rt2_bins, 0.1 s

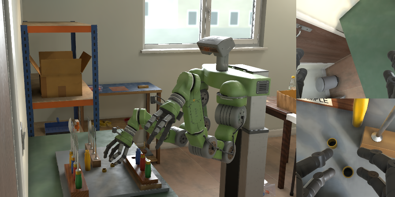R 605 2 59, 63 20 -75, 30 -95 0, 37, tips 18 -27 146, 18 26 146, -18 26 146, -18 -26 146. L 543 468 321, 66 33 -68, -29 -72 -63, 126, tips 18 74 147, 18 -74 147, -18 -74 147, -18 74 147. Base. Camera 922 1658 745, -28 -93 -22, -96 29 1

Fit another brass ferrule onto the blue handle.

0 129 128 126 129 128 127 180 128 128 128 128 128 128 128 128 128 128 128 128 128 128 128 128 128 128 0 128 128 128 128 128 128 128 128 128 128 128 128 128 128 128
